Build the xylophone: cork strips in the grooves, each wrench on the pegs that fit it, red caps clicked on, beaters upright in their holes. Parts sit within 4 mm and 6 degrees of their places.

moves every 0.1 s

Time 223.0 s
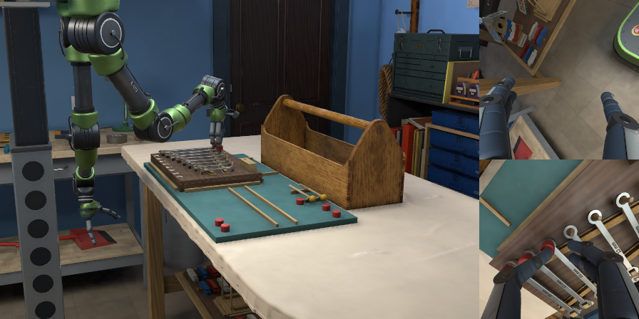C513 R483610796500600498475498403024t500480644i512521646m488521647e433579711 L360711828550584522448549430126t500575645i512426647m488426647e362597768

R499488495t500494504
R499483496
R499484498
Rt500501499
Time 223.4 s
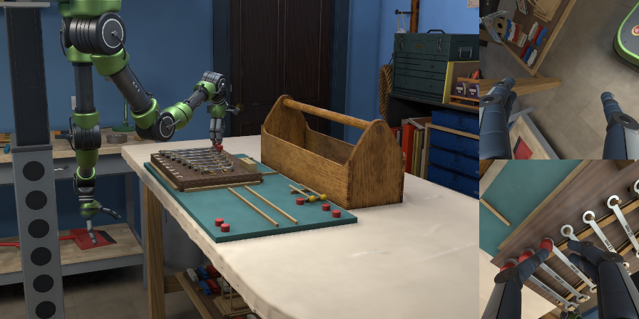C513 R483606795499600496475495403029t500475647i512521646m488521647e434578712 L360711828549584522448548430126t500575645i512426647m488426647e362598768

Rt500502498
hold
Rt500501499
R500499498
R503498494t500497500i500503500m500503500
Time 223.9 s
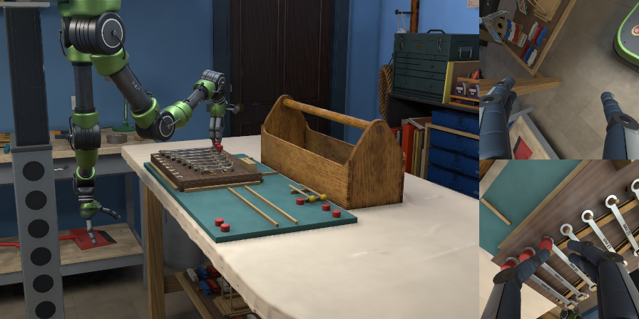C513 R483606795499600495475495403026t500478645i512521646m488521647e434578712 L360711828549584522448549430126t500575645i512426647m488426647e362598768

R507497486
R514497473500499500500t500498500
R523498458500498500500
R531500446500497500500
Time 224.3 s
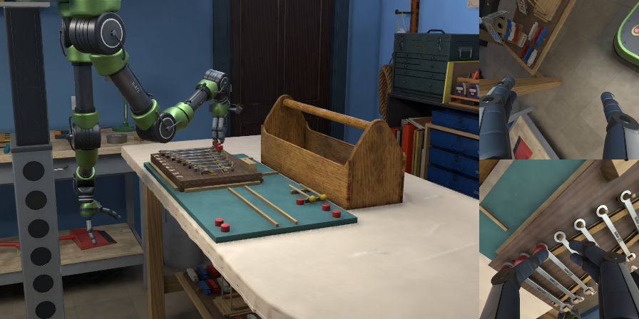C513 R486605789499600495476495403032t500475645i512523646m488524647e435579709 L360711828549584522448549430126t500575645i512426647m488426647e362598768

R536502437500497500500
R538503434500497500500
R538504433500497500500
R537504433500496500500
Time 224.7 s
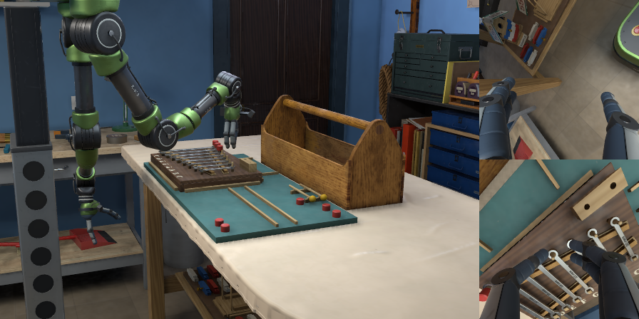C513 R498606769499600495479495402032t500475645i512524646m488524647e438583699 L360711828549584522448549430126t500575645i512426647m488426647e362598768

R538505432499496500500
R538506432499496500500
R538507432499497500500
R538506433500497500500
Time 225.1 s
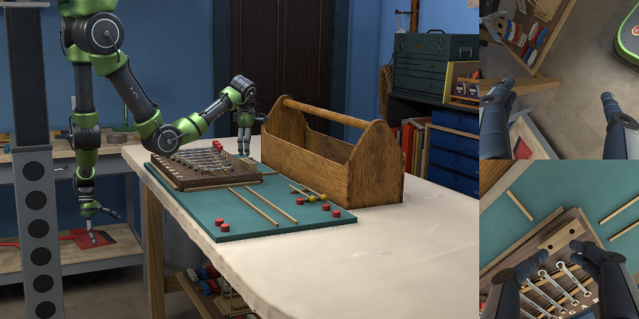C513 R510608748499600495483495402032t500475645i512524646m488524647e442585690 L360711828549584522448549430126t500575645i512426647m488426647e362598768

R538507433500497500500
R538507433500496500500
R538508433
R538508433500496499500
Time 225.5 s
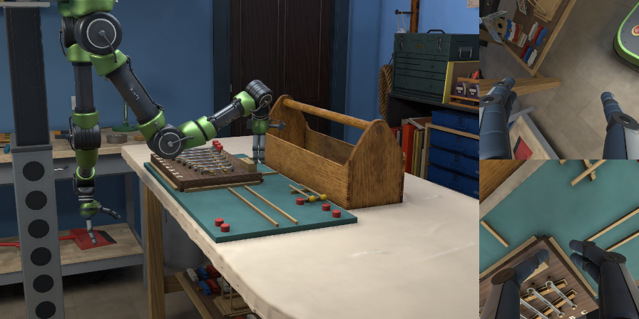C513 R523611727499600495487495401032t500475645i512524646m488524647e446585682 L360711828549584522448549430126t500575645i512426647m488426647e362598768

R538509433
R537510433499496500500
R537511433499497500500
R537511434499496500500
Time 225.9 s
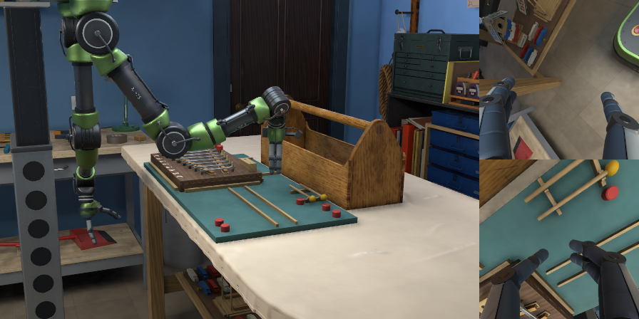C513 R535614707499600495491495401032t500475645i512524646m488524647e453582675 L360711828549584522448549430126t500575645i512426647m488426647e362598768

R537513434
R534513440500497499500
R529514447500497499500
R522512460
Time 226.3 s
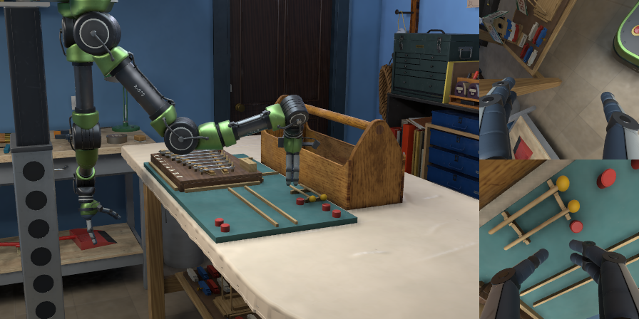C513 R545618689499600495493495400032t500475645i512524646m488524647e460578667 L360711828549584522448549430126t500575645i512426647m488426647e362598768

R515510472
R509508483
R504507490
R502505495
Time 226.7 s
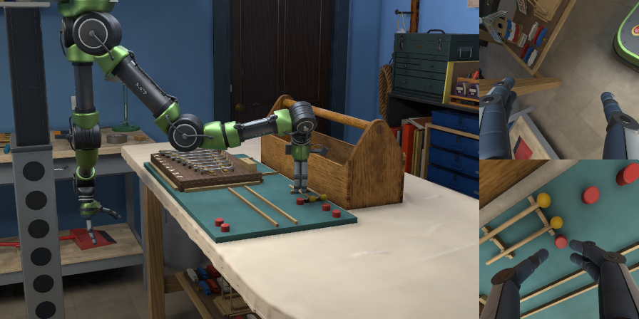C513 R550621680500600495495495400032t500475645i512524646m488524647e464575664 L360711828549584522448549430126t500575645i512426647m488426647e362598768

hold
hold
hold
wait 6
R498499501
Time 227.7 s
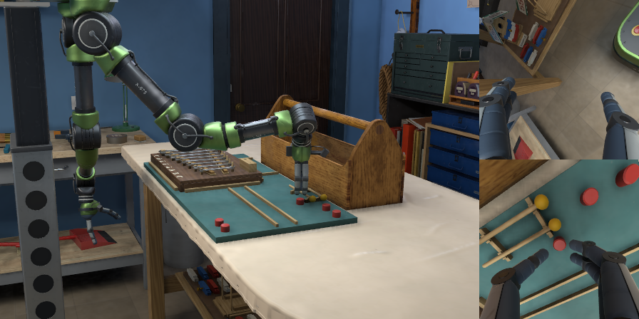C513 R551622679500600495495495400032t500475645i512524646m488524647e464575664 L360711828549584522448549430126t500575645i512426647m488426647e362598768

hold
hold
hold
hold
R499508500
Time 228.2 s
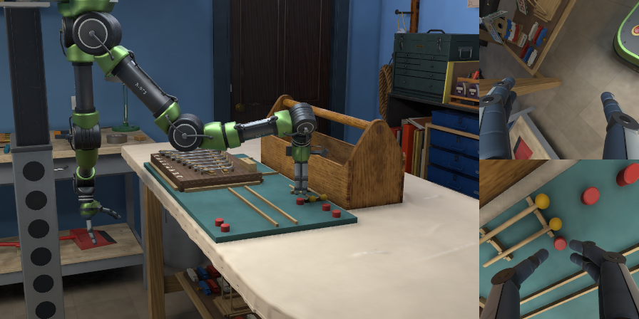C513 R551622680500600495495495400032t500475645i512524646m488524647e464575664 L360711828549584522448549430126t500575645i512426647m488426647e362598768

R500517500
R500521500
R500519500t500504500i500497500m500495500
R499513500t500505500i500496500m500494500
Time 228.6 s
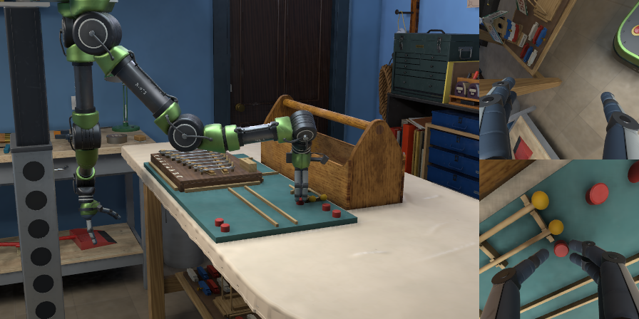C513 R551628680500600495495495400028t500477645i512522646m488522647e464575664 L360711828549584522448549430126t500575645i512426647m488426647e362598768

R499509500t500505500i500496500m500494500
Rt500505500i500496500m500494499
Rt500505500i500496500m500494499
Rt500505500i500496500m500495500
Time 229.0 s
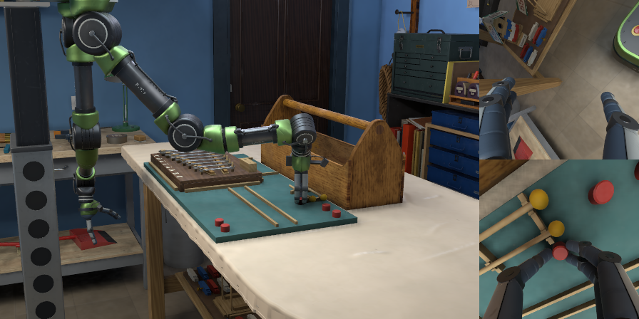C513 R551630680500600495495495400018t500482646i512518646m488516647e464575664 L360711828549584522448549430126t500575645i512426647m488426647e362598768

R499498500t500501500i500501500m500499500
R496491504t500505498i500497499m500496499
R493483510t500510496i500493498m500493497
R484475525500501500500t500513495i500490497m500490496
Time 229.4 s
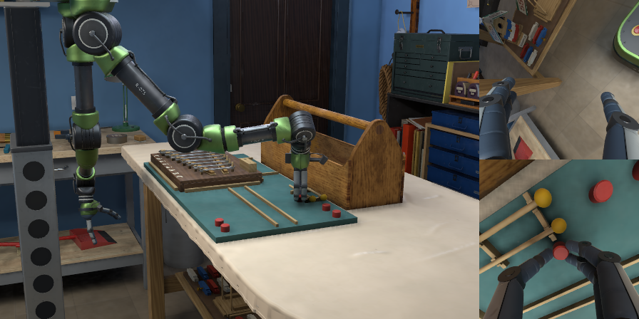C513 R550627681500600495495495400016t500484645i512518646m488516647e463576665 L360711828549584522448549430126t500575645i512426647m488426647e362598768

R476472539500502501500t500512495
R469472552500503500500t500512495i500490496m500489496
R465474558500503500500
R463478561500503500500
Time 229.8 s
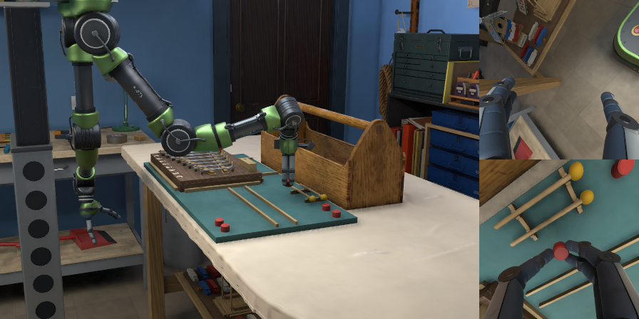C513 R541619697500600494492494400015t500484645i512518646m488515646e457580670 L360711828549584522448549430126t500575645i512426647m488426647e362598768

R462480562500503501500i500490497
R461483563501504501500
R462483564501504500500
R461485564501504500500
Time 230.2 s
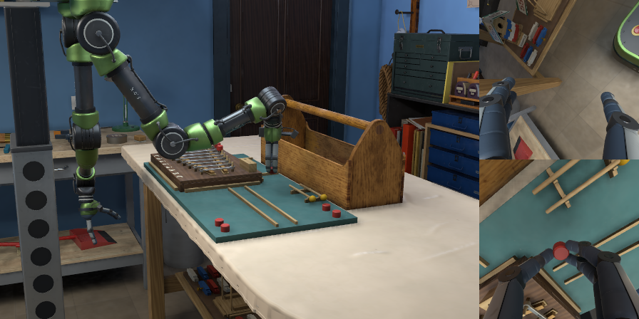C513 R529614717500600495488495401015t500484645i512518646m488515646e450584678 L360711828549584522448549430126t500575645i512426647m488426647e362598768

R461486564500503500500
R461487563500503500500
R462488564500503500500
R462489564501504500500
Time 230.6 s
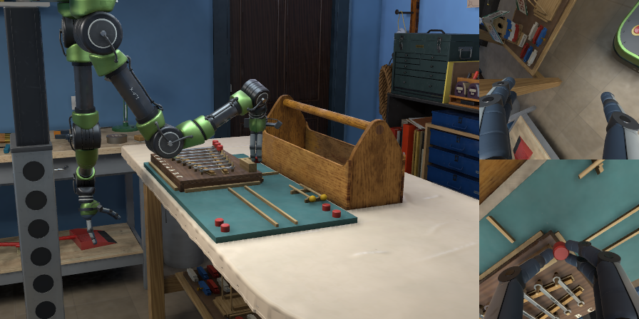C513 R517610738500600494485494401015t500484645i512518646m488515646e445585685 L360711828549584522448549430126t500575645i512426647m488426647e362598768

R461490564501504500500
R461491564501504500500
R461492564501503500500
R461493564500503500500
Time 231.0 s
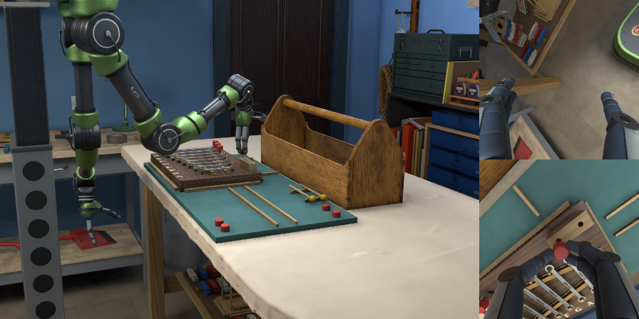C513 R505607758499600495481495402015t500484645i512518646m488515646e441584693 L360711828549584522448549430126t500575645i512426647m488426647e362598768

R461495564500503500500
R461497563500504500500
R463499561501504500500
R467502553
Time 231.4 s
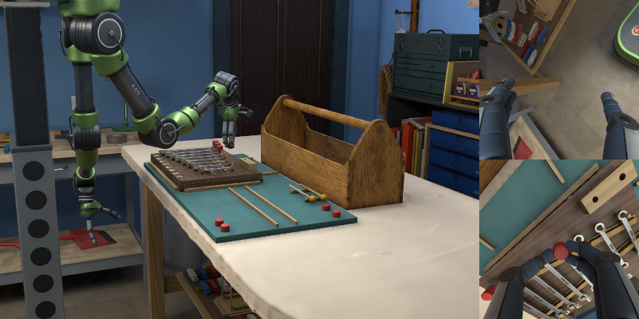C513 R494606778499600494477494403015t500484645i512518646m488515646e438582703 L360711828549584522448549430126t500575645i512426647m488426647e362598768

R473505544501502500500
R480507531
R487508520501501500500
R492507510
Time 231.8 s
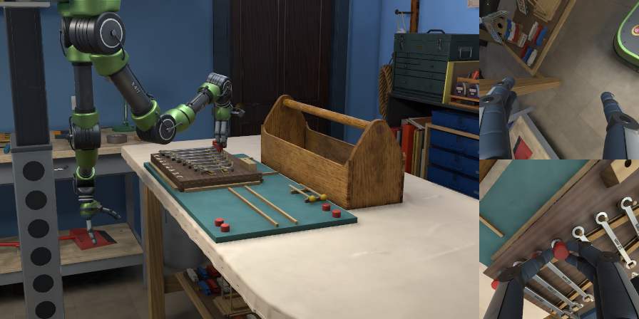C513 R487609789499600495475495403015t500484645i512518646m488515646e435580708 L360711828549584522448549430126t500575645i512426647m488426647e362598768

R496506504
R498504501
hold
hold
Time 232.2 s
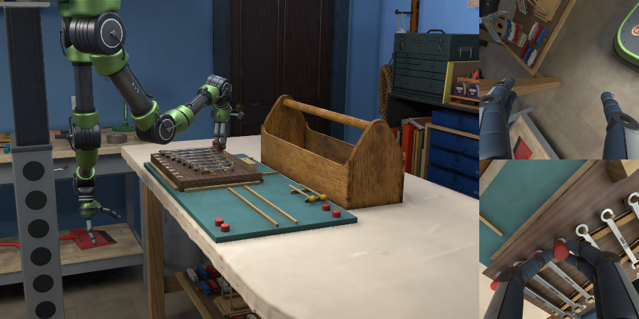C513 R487610790499600495475495403015t500484645i512518646m488515646e435580709 L360711828549584522448549430126t500575645i512426647m488426647e362598768

hold
Rt500510496i500489496
hold
hold
hold
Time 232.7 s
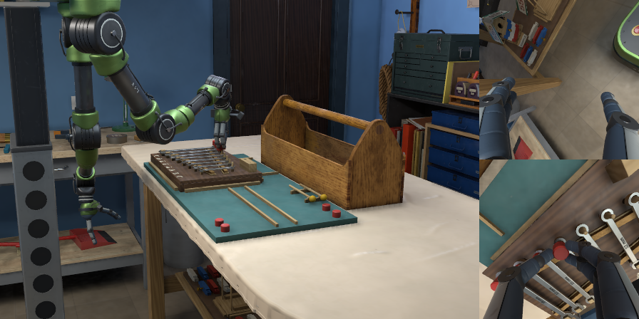C513 R487610790499600495475495403015t500484645i512518646m488515646e435580709 L360711828549584522448549430126t500575645i512426647m488426647e362598768

hold
R500499497
hold
hold
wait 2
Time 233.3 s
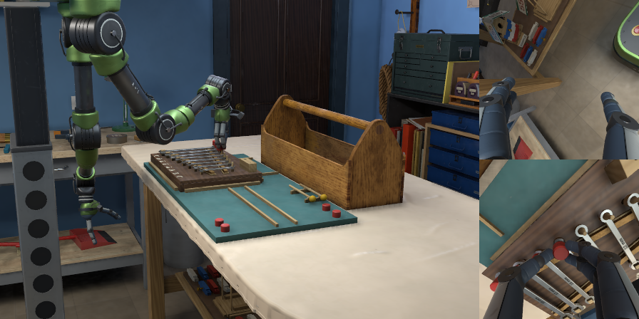C513 R487610789499600495475495403015t500484645i512517646m488515646e435580708 L360711828549584522448549430126t500575645i512426647m488426647e362598768

R498500498
R498501498
R498503498
R498503498
R499505498
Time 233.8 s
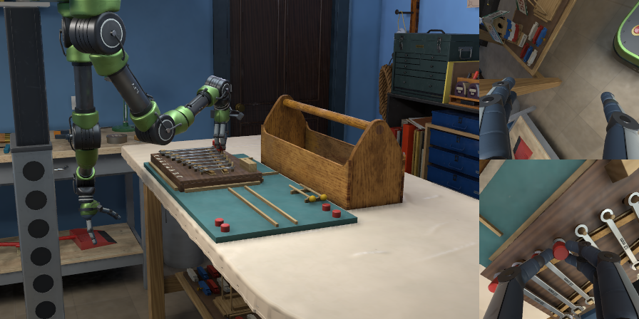C513 R487611789499600495475495403015t500484645i512517646m488515646e434580708 L360711828549584522448549430126t500575645i512426647m488426647e362598768

R499506498t500508498i500492498m500492497
R499506498t500503499i500497499m500497499
R499506498t500499500i500501500m500501500
Rt500498499i500502500m500503500
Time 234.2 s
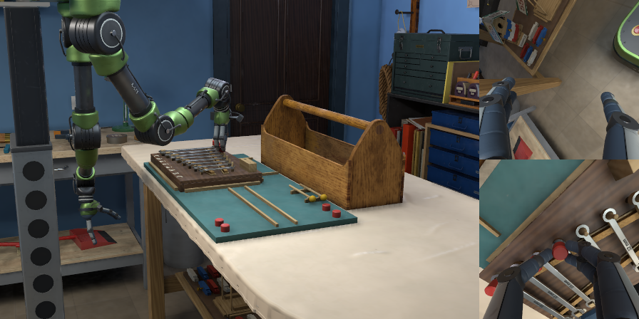C513 R486613789499600495475495403018t500482645i512518646m488515646e434581708 L360711828549584522448549430126t500575645i512426647m488426647e362598768

R500500498t500498499i500504500m500504500
R500491498i500503500
R499482497t500499500i500501500
R498478494i500499500
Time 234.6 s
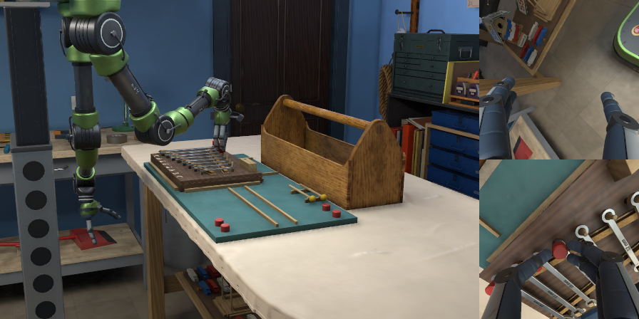C513 R487612789499600495475495403023t500480645i512521646m488519646e434581708 L360711828549584522448549430126t500575645i512426647m488426647e362598768

R497479489t500499501i500499500m500502500
R497486484t500498501
R496493482i500501500
R497500485
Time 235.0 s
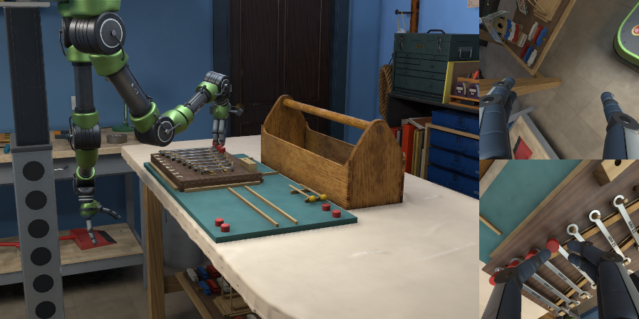C513 R486606785499600495475495403025t500479645i512520646m488521646e434581706 L360711828549584522448549430126t500575645i512426647m488426647e362598768

R498504490
R499506495
R499509497
R499513498
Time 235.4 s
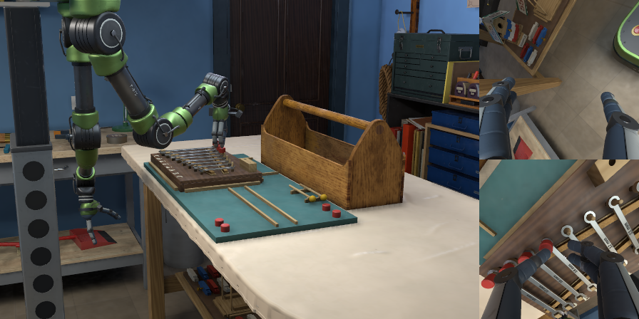C513 R486608783499600495475495403026t500478646i512521646m488521646e433583705 L360711828549584522448549430126t500575645i512426647m488426647e362598768

R499515498
R499516498
R499518497
R499519496t500497501
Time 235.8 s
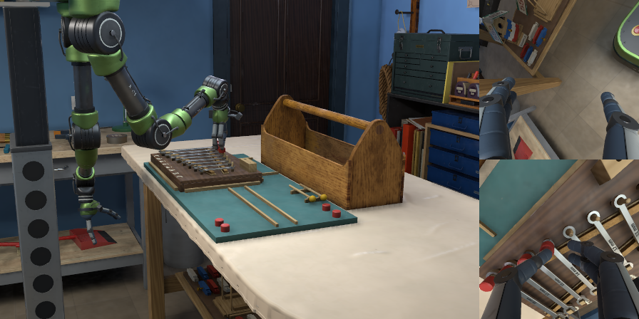C513 R486610784500600497475497403023t500481644i512521646m488521646e433583704 L360711828550584522448549430126t500575645i512426647m488426647e362597768

R499516496t500496502
R499506495t500495503
R499496495t500494504
R499488495t500493504
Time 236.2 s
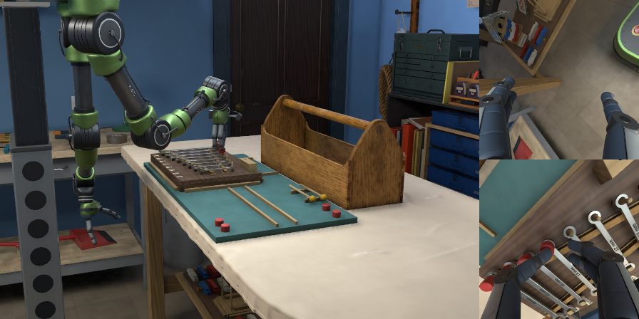C513 R486610784500600497475497403024t500480644i512521646m488521646e433584704 L360711828550584522448549430126t500575645i512426647m488426647e362598768

R499483497
R499484499t500496502
R498488499t500501499
Rt500503498
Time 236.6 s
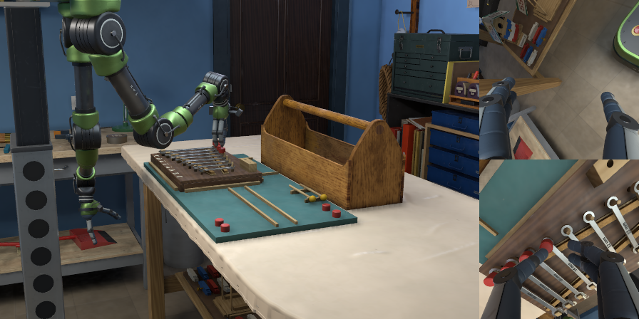C513 R486606783499600495475495403030t500474647i512521646m488521646e433583705 L360711828549584522448549430126t500575645i512426647m488426647e362598768

R499497498
hold
hold
R506500490500501500500t500497500i500503500m500503500
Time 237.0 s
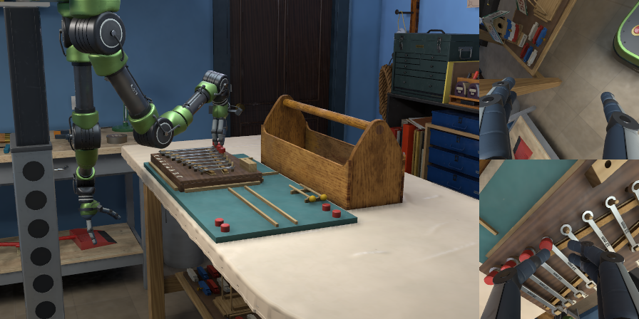C513 R485606783499600495475495403026t500478645i512521646m488521646e434582705 L360711828549584522448549430126t500575645i512426647m488426647e362598768

R512500480
R523501465500502500500
R531502454500502500500
R538503445500503500500
